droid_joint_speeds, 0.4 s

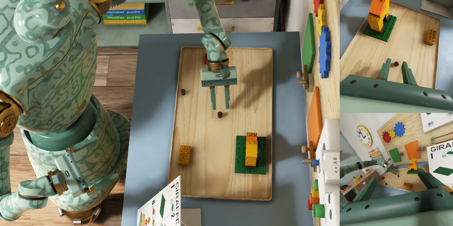R joints 18 31 20 142 -106 78 -38, 442 -178 979, 48 88 -7, 86 -48 -17, 110. L joints 86 64 -82 109 -107 52 -30, 575 218 776, 35 -52 -78, -84 -55 -1, 30. Torso joints 165. Base. Camera 1046 -554 2356, -33 37 -87, 84 53 -10

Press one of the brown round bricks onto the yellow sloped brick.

[-0.01, 0.00, 0.00, 0.00, 0.00, 0.00, 0.00, 0.00, -0.10, -0.09, -0.05, -0.07, -0.08, -0.13, 0.07, 0.72, 0.002, 0.000, 0.000, 0.000]
